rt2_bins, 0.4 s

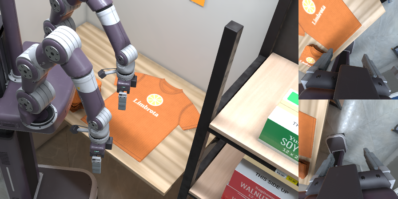R 293 -291 275, 0 0 -100, 0 -100 0, 94. L 350 -16 312, 0 0 -100, 0 -100 0, 94. Base. Camera 419 -1147 1519, 2 69 -73, 99 7 9

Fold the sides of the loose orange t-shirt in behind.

0 128 128 128 128 128 128 0 128 128 128 128 128 128 0 137 142 111
